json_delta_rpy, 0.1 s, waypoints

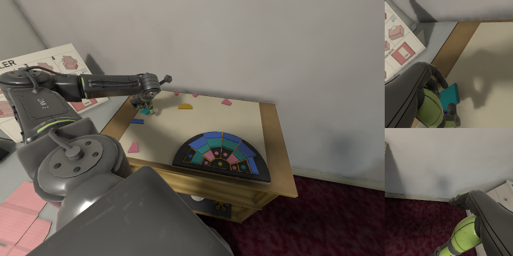R 520 -205 257, 0 0 -100, 100 0 0, 96, tips 15 -12 123, 21 106 124, 4 106 125, -13 107 122, -28 104 102. L 308 589 47, -1 0 -100, 6 -100 0, 18, tips 17 -23 107, 17 -69 108, 7 -44 65, -10 -41 58, -21 -41 53. Base. Head 44 49. Camera 77 56 537, 47 46 -75, 70 -72 0

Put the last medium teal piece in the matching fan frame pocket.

{"right": {"position": {"x": -0.2, "y": 0.0, "z": 0.0}, "rotation": {"roll": 0.1, "pitch": 0.0, "yaw": 0.0}}, "left": {"position": {"x": 24.4, "y": -151.1, "z": 20.3}, "rotation": {"roll": -0.3, "pitch": 0.2, "yaw": -40.8}, "grip": 0.04, "thumb": {"thumb_x": 0.3, "thumb_y": -4.1, "thumb_z": -1.6}, "index": {"index_x": 1.1, "index_y": 7.8, "index_z": -3.2}, "middle": {"middle_x": 0.0, "middle_y": -1.0, "middle_z": -1.3}, "ring": {"ring_x": -1.0, "ring_y": -0.9, "ring_z": -1.7}, "little": {"little_x": 0.2, "little_y": -0.2, "little_z": -0.8}}, "base": {"forward": 0.6, "left": -0.2, "turn_left": -0.1}, "head": {"pan": -0.4, "tilt": 0.0}}
